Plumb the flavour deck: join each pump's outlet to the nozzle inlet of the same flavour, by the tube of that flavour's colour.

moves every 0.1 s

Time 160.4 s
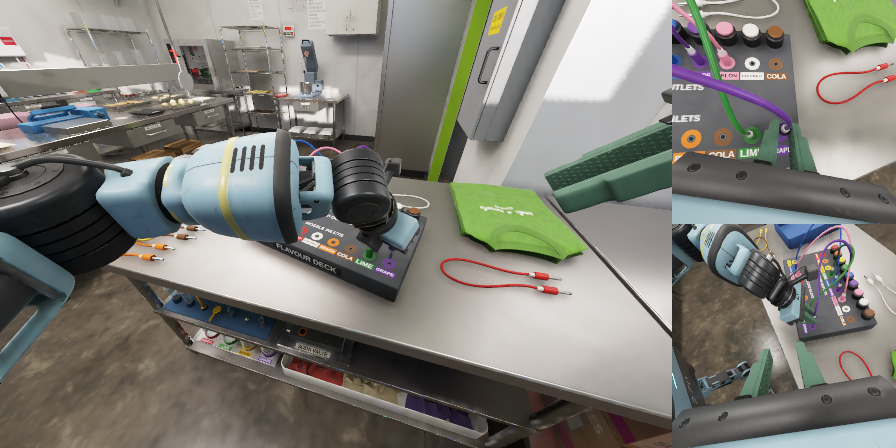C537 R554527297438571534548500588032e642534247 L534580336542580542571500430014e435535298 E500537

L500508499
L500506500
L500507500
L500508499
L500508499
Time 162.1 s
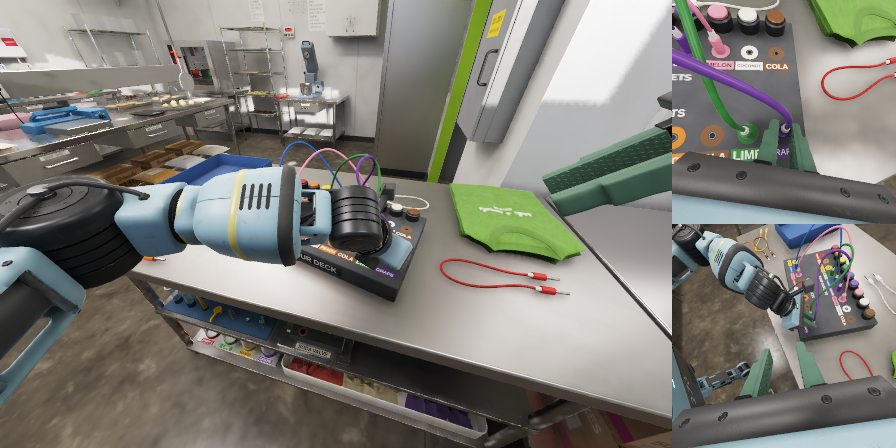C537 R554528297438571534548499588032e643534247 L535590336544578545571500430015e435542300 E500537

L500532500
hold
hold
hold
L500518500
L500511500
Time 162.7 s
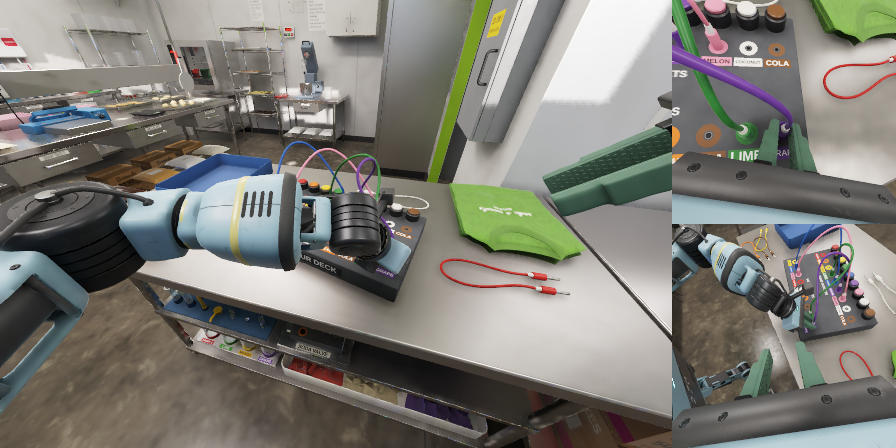C537 R554528297438571534548499588032e643534247 L535592336544577545571500430014e434543300 E500537

L500505499
L500500499
L500499499
hold
hold
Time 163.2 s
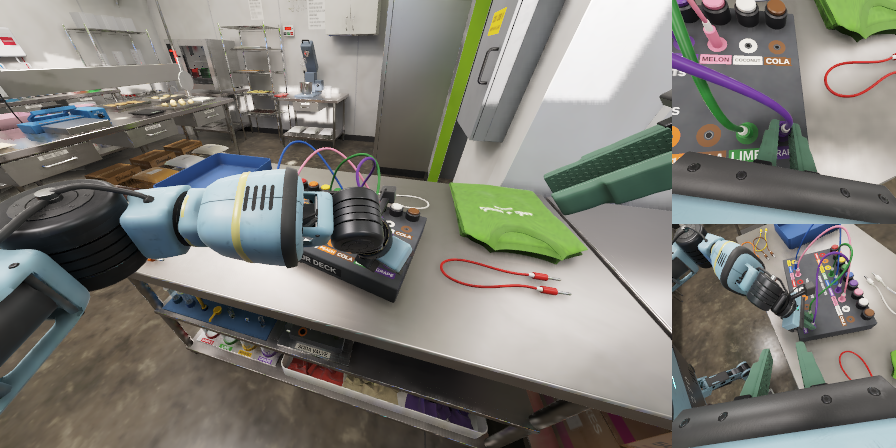C537 R554527297438571534548500588032e642534246 L534592336543580543571500430014e435542299 E500537

L500499499500500501518
hold
hold
L500501500499500500500
hold
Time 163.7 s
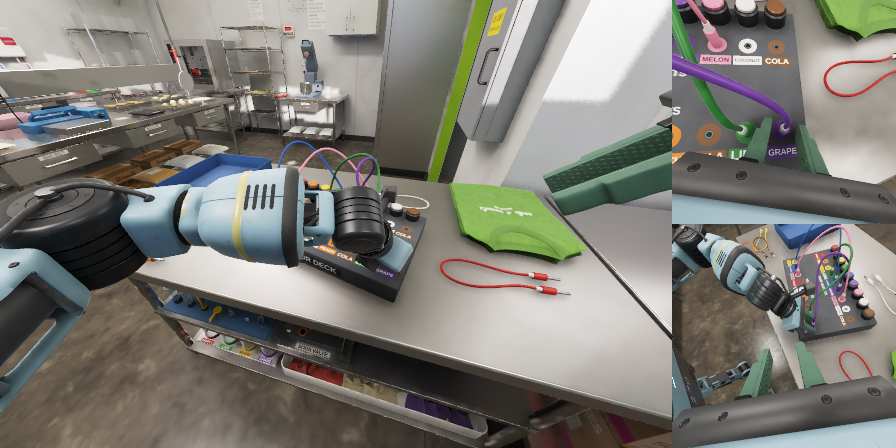C537 R554528297438571534548500588032e642534246 L534591335542580543571500430032e435542299 E500537

hold
L497494498e496492499
L491482492
L486470487
L483462483
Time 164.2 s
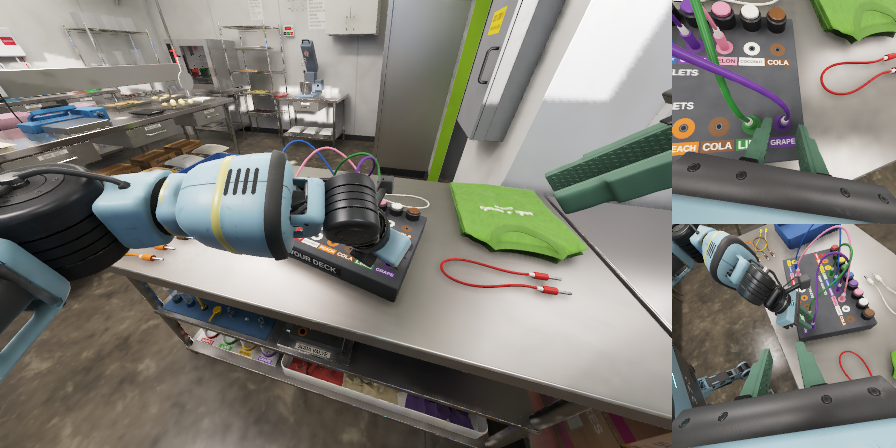C537 R554527297438571534548500588032e642534246 L531584332542580543571500430032e431537298 E500537

L481459481
L480456480e478473490
L476458479500501500500e474475488
L471461479500502499500e468481486
L464466481501504499500e462488484
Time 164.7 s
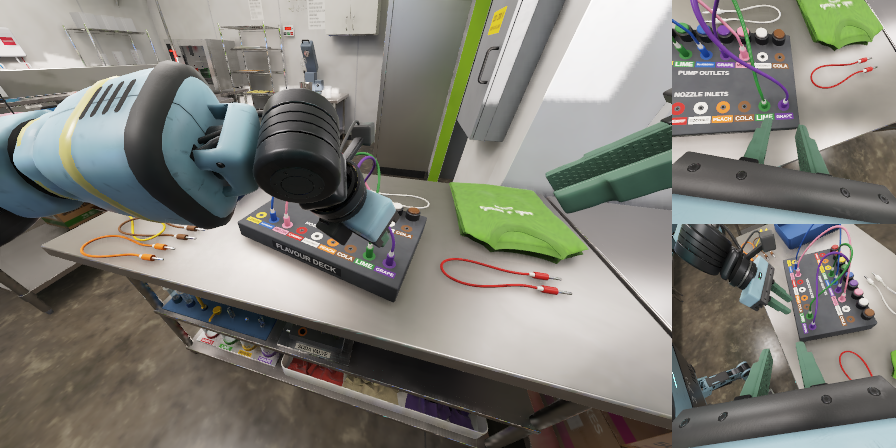C537 R554527297438571534548500588032e642534246 L518561321544579542570499429032e417524292 E500537

L459472482501505499500e456494481
L456475483501506498500e453500478
L455477483501507498500e454503475
L455478483501507498500e455505472
L455478483501506498500e456506469
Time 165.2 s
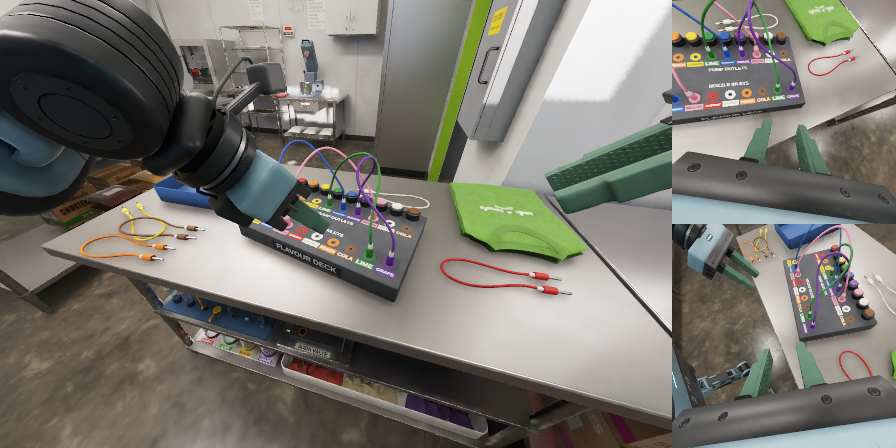C537 R554527297438571534548500588032e642534246 L495547312551577539562499421032e393524280 E500537

L454477483502506498500
L454477483502507498500
L455479483501507498500
L456479484501506498500
L460480486501506499500
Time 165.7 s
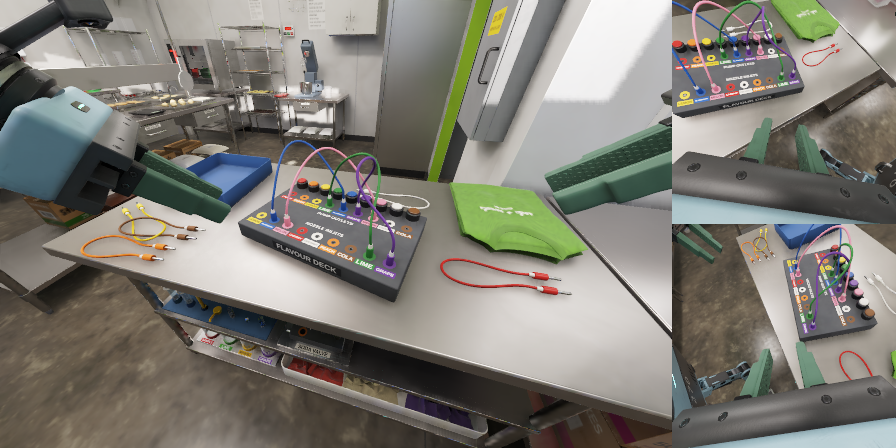C537 R554527297438571534548500588032e642534246 L471535303558573536552500415032e373530261 E500537

L465482487501505499500
L471485490500504499500
L477489492500503499500e490503481
L485493495500502499500
hold
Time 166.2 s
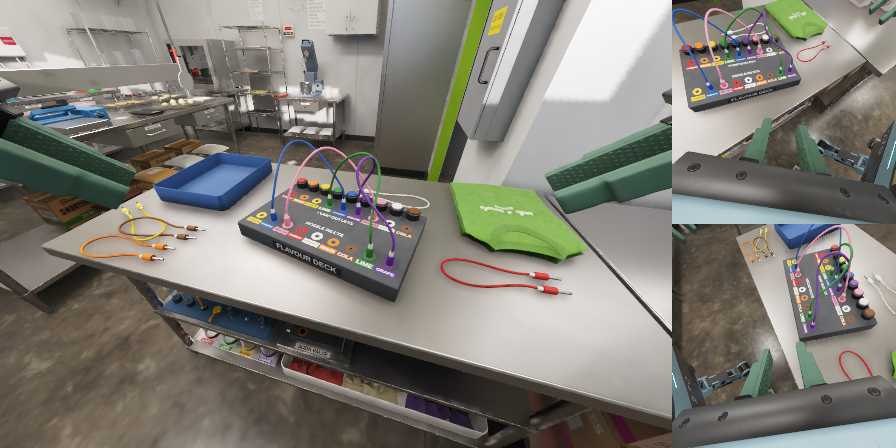C537 R554527297438571534548500588032e642534246 L456527297562571532546500411032e366532250 E500537

L499500500
hold
hold
L500500500
hold
B506503503
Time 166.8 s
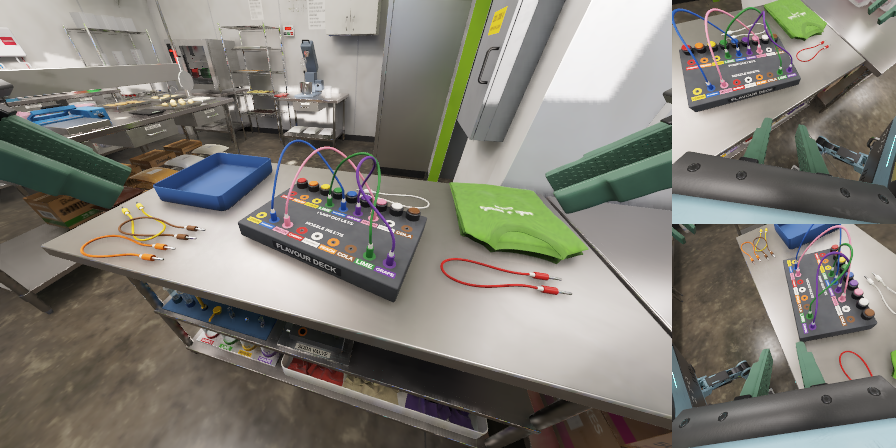C537 R554527297438571534548500588032e642534246 L456527297562571532546500411032e366532250 E500537

B515509508
B525515514
B534520520
B542525524
B548529527
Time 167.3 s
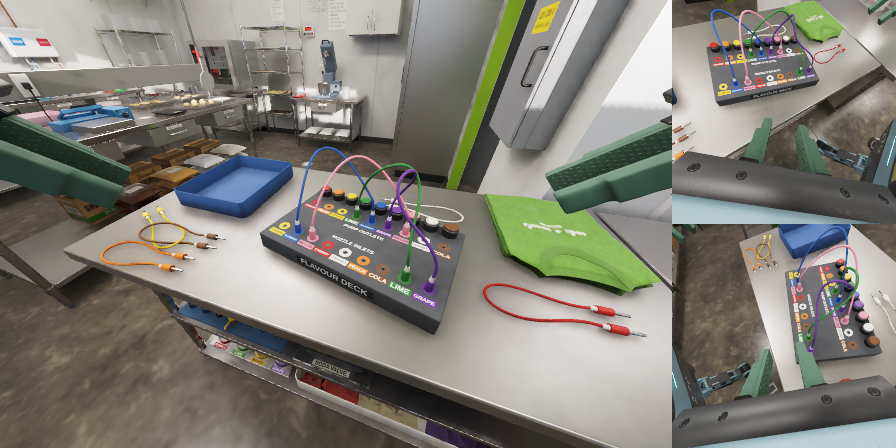C537 R554527297438571534548500588032e644534243 L456527297562571532546500411032e368532249 E500537

B553532530
B555534532
B556535532
B554533531
B550531529
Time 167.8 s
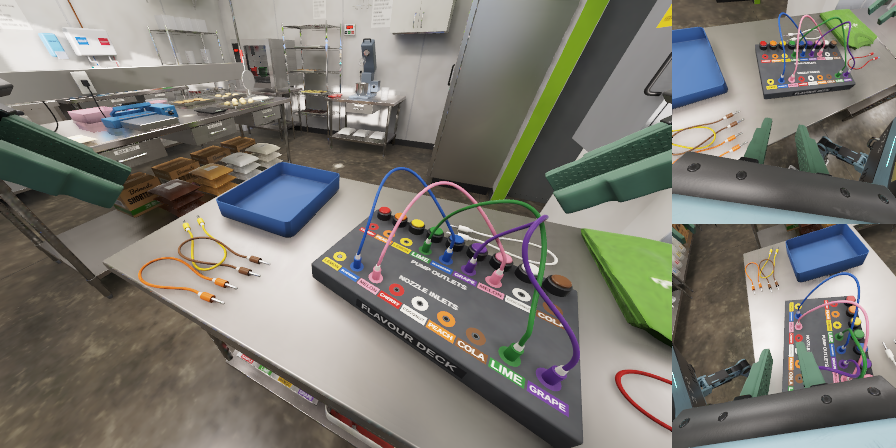C537 R554527297438571534548500588032e645534242 L456527297562571532546500411032e368532248 E500537

B545528526
R501499498500500500500 B539524523
B531518518
B521512512
R502500497 B511506506
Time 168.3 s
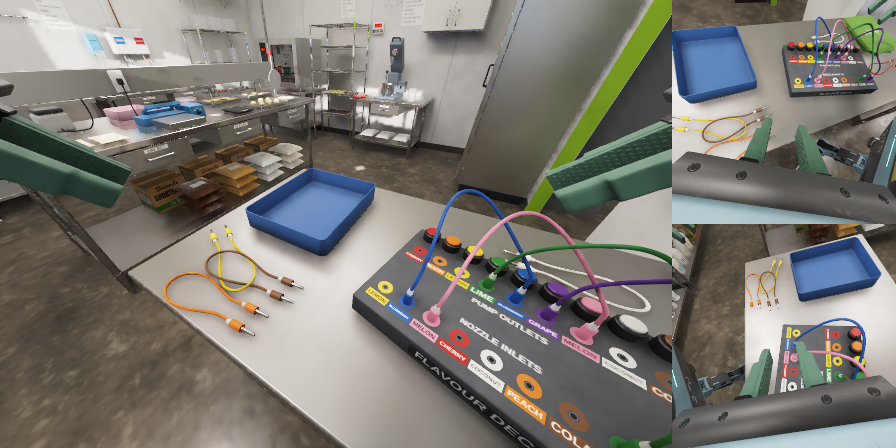C537 R554527297438571534548500588032e643534245 L456527297563571532546499411032e367532249 E500537

hold
hold
hold
hold
hold
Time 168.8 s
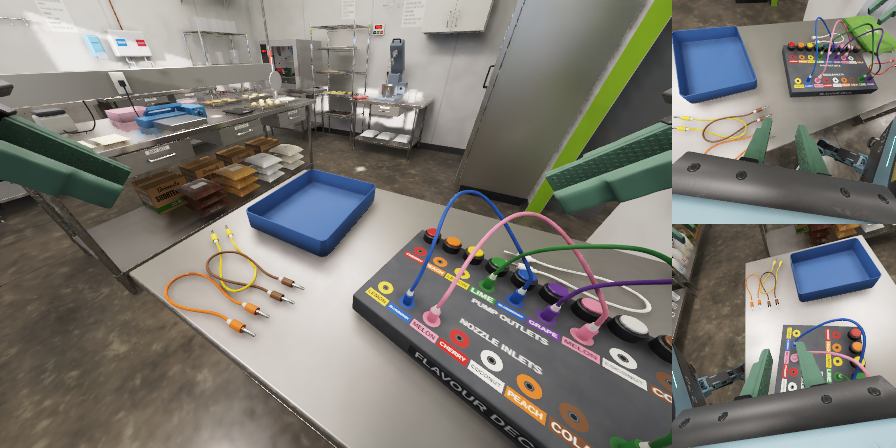C537 R554527297438571534548500588032e642534246 L456527297562571532546500411032e366532250 E500537

hold
hold
R507501505497508497504
R514501510494517493500
R520501513492523490500
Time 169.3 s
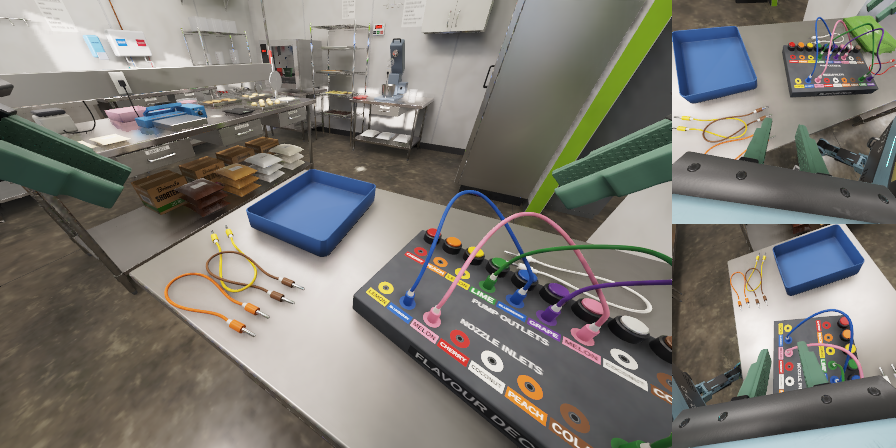C537 R557527299446575538558501581036e641532248 L456527297562571532546500411032e366532250 E500537

R523502515490527489500
R525502515488530490500
R526502515487531490500e488481512
R526502514486531491500
R525502513485531493500
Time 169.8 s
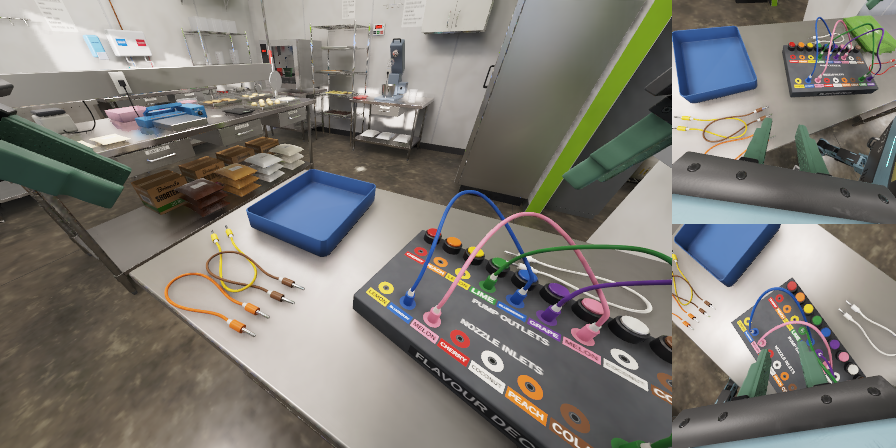C537 R570528307483591537592502539036e635523255 L456527297562571532546500411032e366532250 E500537

R524502512484531496500
R524501512484531497500
R523501511484531499500e488486508
R521501511484531501500e490480500
R521502511484531503500e491478496
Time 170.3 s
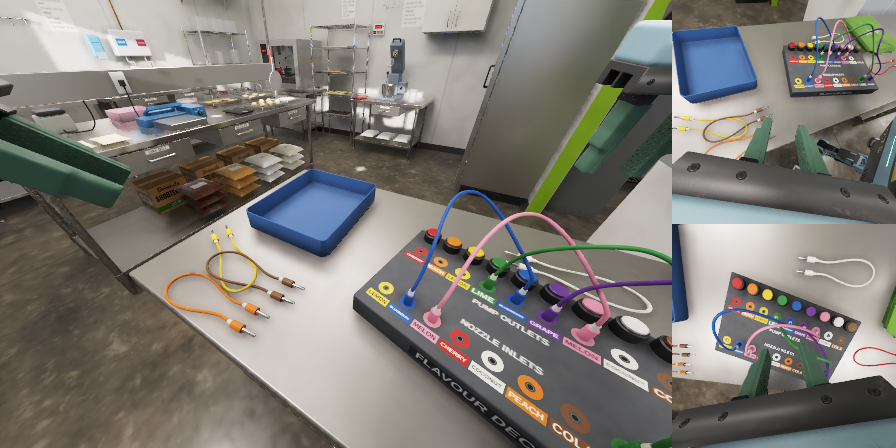C537 R584529314500600508597502475036e629516260 L456527297562571532546500411032e366532250 E500537

R521503512484531505500e491482498
R522506515485531507500e492490502
R525510518487530508500e494497505
R527514520488530510500e497505508
R527516521489531512500e499511510
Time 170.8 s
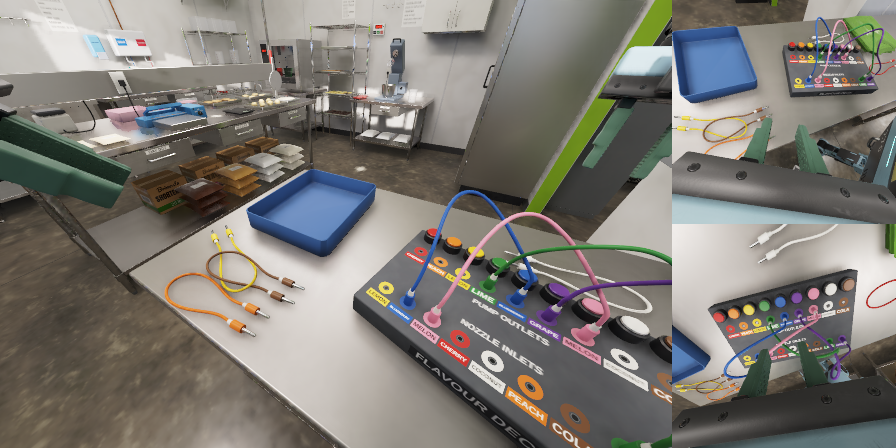C537 R597534323481597485566502425036e625512262 L456527297562571532546500411032e366533250 E500537

R527518523490531513500e499513511
R526521524492531513500
R523528522494530514500
R519537519495529514500
R515543515497527513500
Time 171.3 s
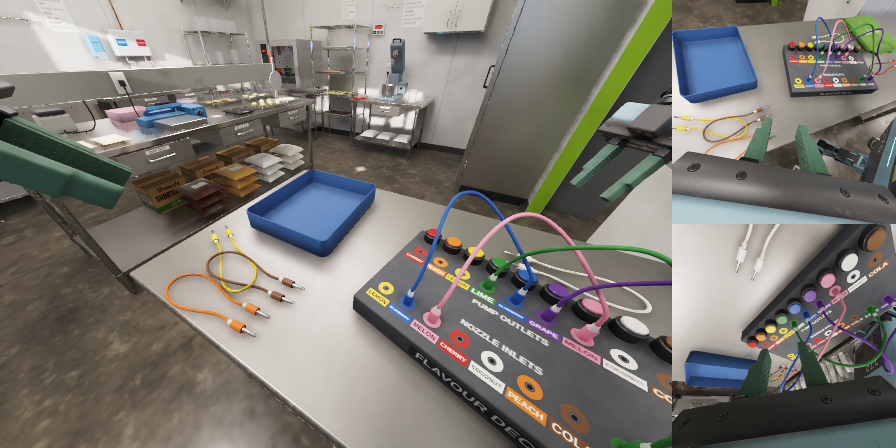C537 R609550335449586492515500401036e628522265 L456527297562571532546500411032e366533250 E500537

R510547512499525512500
R507550510501523512500e524527477
R507550510502522512500
R506549509503523512500
R505547508504523511500
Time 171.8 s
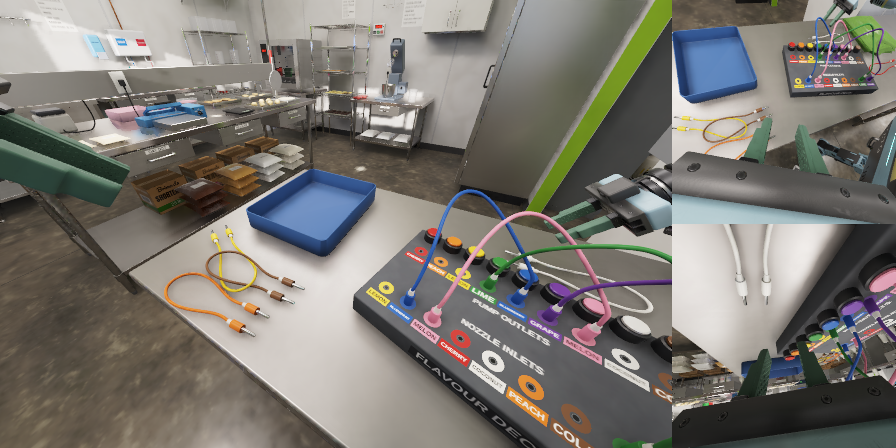C537 R614576341433572520471500404036e639537254 L456527297562571532546500411032e366532250 E500537

R503542506504520510500
R501536505504518508500
R500528504504514507500
R500521502503511505500
R500511501
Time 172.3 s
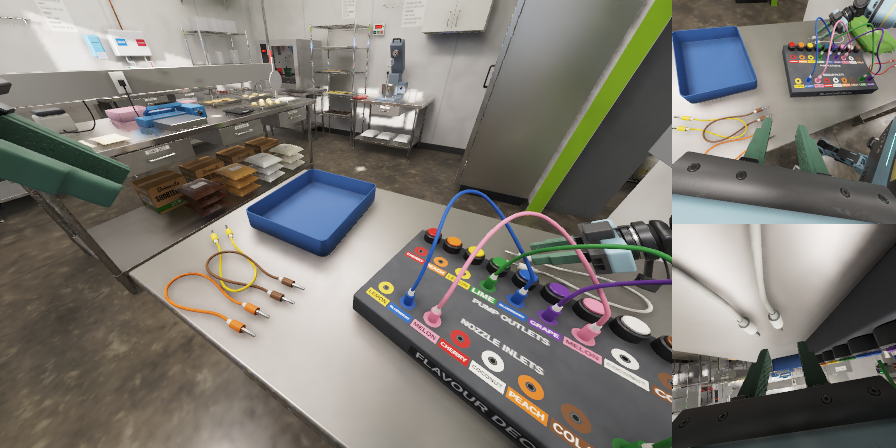C537 R614592343433561543446500416036e645547243 L456527297562571532546500411032e366532250 E500537

R500503500501502501500
hold
hold
R501510500500499501500
R502519499501498502500
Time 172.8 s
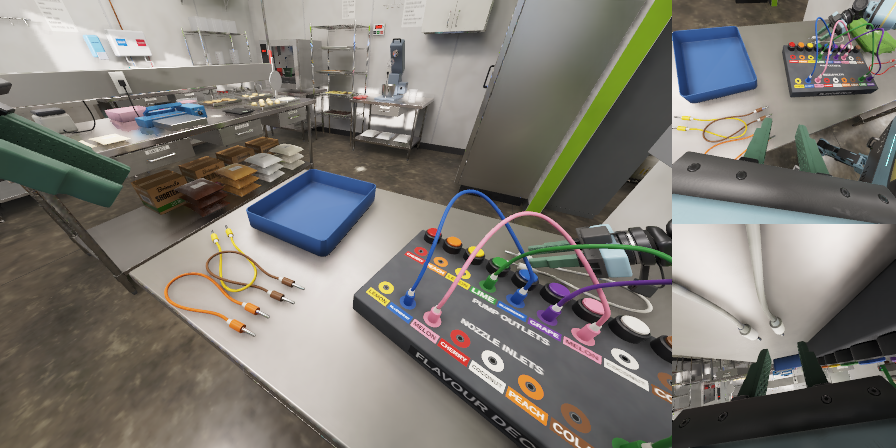C537 R615595343432559543446500416036e645548243 L456527297562571532546500411032e366532250 E500537

R502521499501498502500
R502518499501498501500
R501514500
R500511500
R500507500
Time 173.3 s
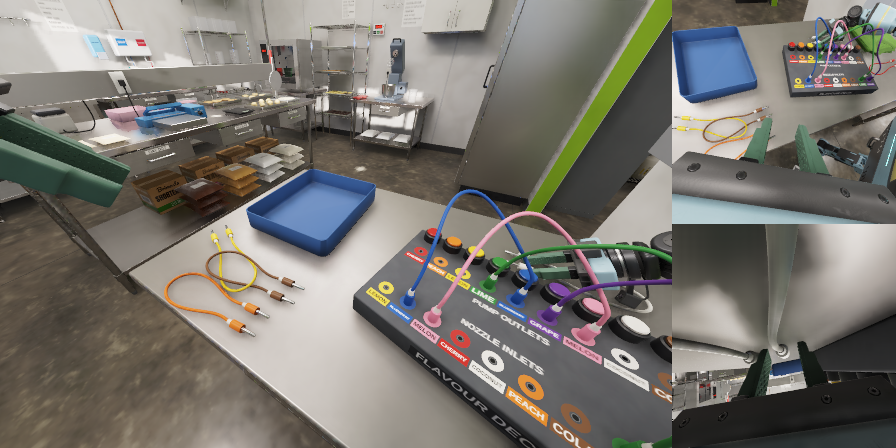C537 R615602343430557543448500415036e644551245 L456527297562571532546500411032e366532250 E500537

hold
hold
hold
R500504500499500499464
hold
hold
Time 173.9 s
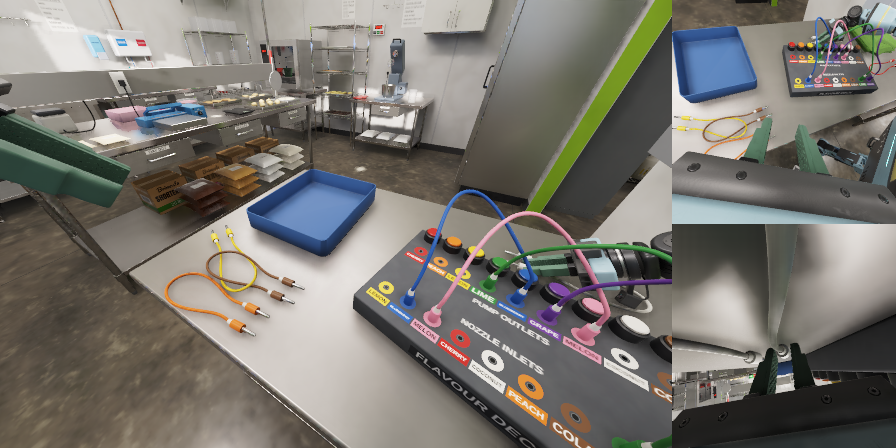C537 R616602343430557543448500415015e644551245 L456527297562571532546500411032e366532250 E500537

R500504500
hold
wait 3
R500491500 L500500501500500500514
R499476500499498499500
R496462500499493497500 L500500500
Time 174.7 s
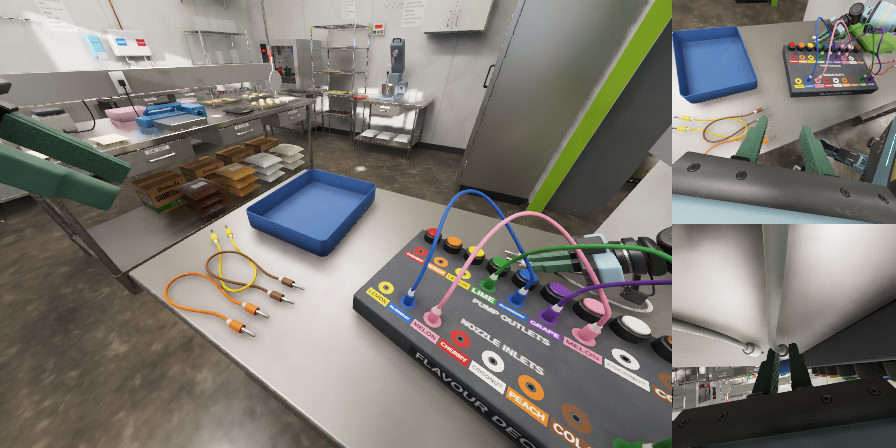C537 R615598343430558542449500414014e645550244 L456527297562571532546500411046e366532250 E500537

R494460499498487494500
R492466499497480492500
R491476498496475490500
R491482497497473489500
R491483497498473489500
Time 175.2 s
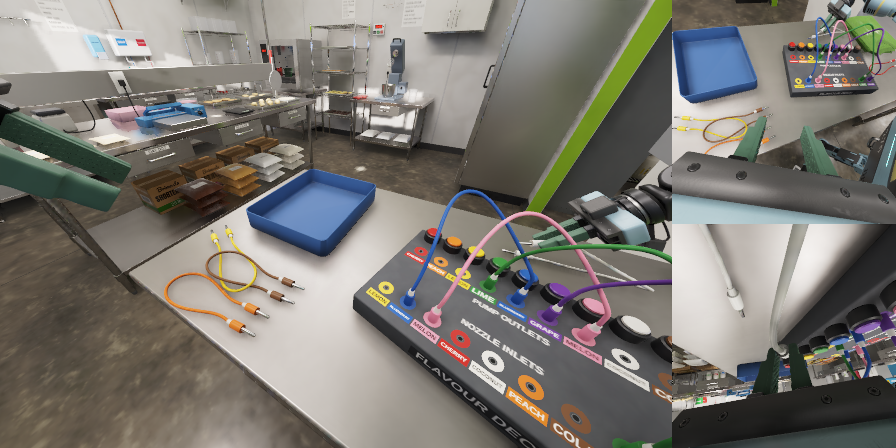C537 R611581341430571512484501401014e638543258 L456527297562571532546500411046e366532250 E500537

R491484498499473488500
R492484499501473488500e473481530
R492483499502473489500
R493482499503474489500
R493483500504474489500
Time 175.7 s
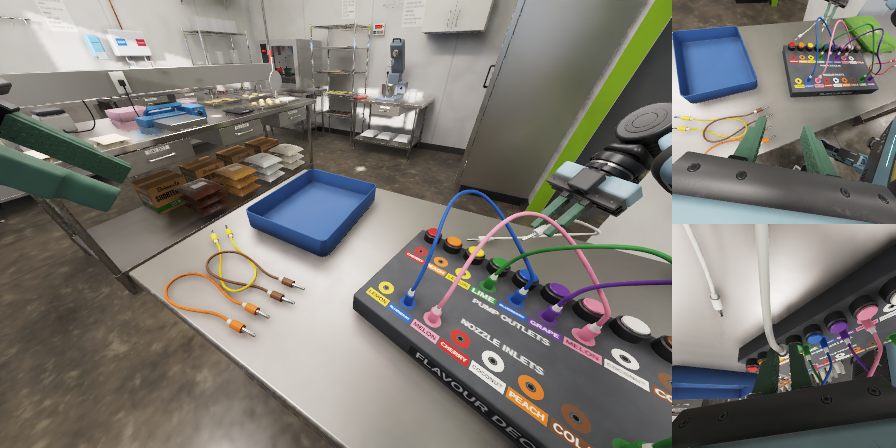C537 R607573340447583485529502404014e624534273 L456527297562571532546500411046e366532250 E500537

R494483501505473490500
R493483502506473490500
R493483502507474491500
R493483502508474492500
R493483503508474493500e491483501
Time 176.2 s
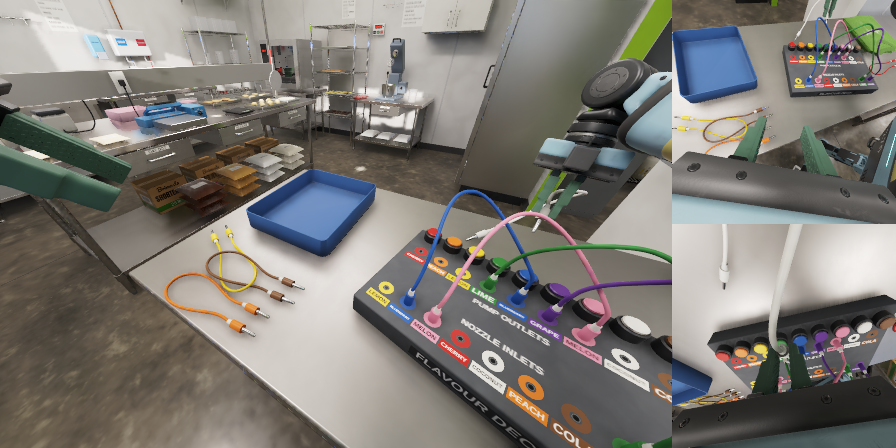C537 R603563341477594476575502434014e616527278 L456527297562571532546500411046e366532250 E500537

R491481504509473493500
R490479505510473494500
R485475507511474496500
R481471508511474497500
R478468508511474498500
